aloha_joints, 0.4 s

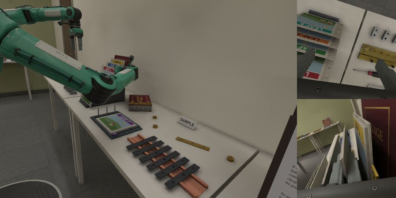R joints 54 24 -55 69 -40 50 -74, 721 0 245, 11 99 0, 97 -11 -20, 5. L joints 112 44 -99 108 106 -92 62, 543 198 363, 0 0 -100, 0 100 0, 110. Torso joints 690. Base. Camera 97 -930 395, 69 66 -31, 70 -71 6
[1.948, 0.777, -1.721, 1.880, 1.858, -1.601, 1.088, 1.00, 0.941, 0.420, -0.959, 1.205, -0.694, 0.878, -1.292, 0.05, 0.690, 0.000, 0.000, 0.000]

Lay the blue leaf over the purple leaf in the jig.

[1.948, 0.776, -1.720, 1.881, 1.858, -1.601, 1.089, 1.00, 0.935, 0.468, -0.943, 1.237, -0.685, 0.898, -1.280, 0.00, 0.689, 0.000, 0.000, 0.000]
